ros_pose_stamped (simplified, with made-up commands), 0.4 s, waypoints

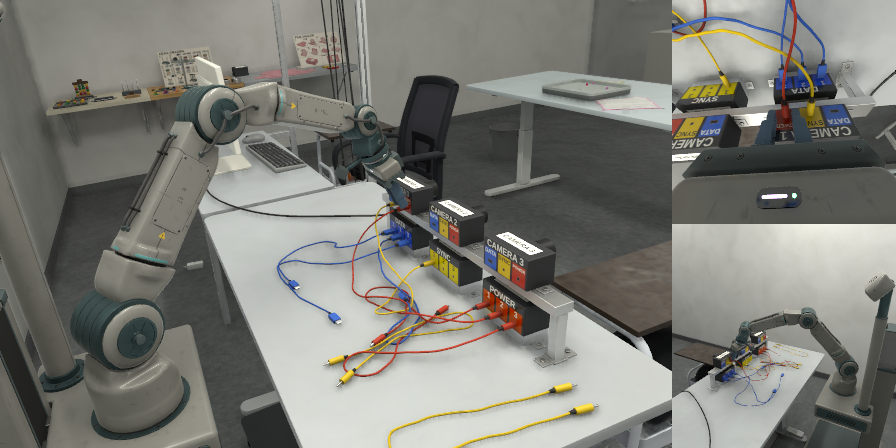R 695 232 153, 41 0 -91, 1 100 1, 22. Base. Camera 167 -804 609, 30 87 -40, 93 -37 -9
pose: {position: {x: 0.6946, y: 0.2318, z: 0.1532}, orientation: {x: 0.006, y: 0.978, z: 0.002, w: 0.209}}
gripper: {position: 0.0216}
base: {forward: 0.0000, left: 0.0000, turn_left: 0.000}

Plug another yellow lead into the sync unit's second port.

pose: {position: {x: 0.6412, y: 0.1676, z: 0.1921}, orientation: {x: 0.140, y: 0.967, z: -0.031, w: 0.211}}
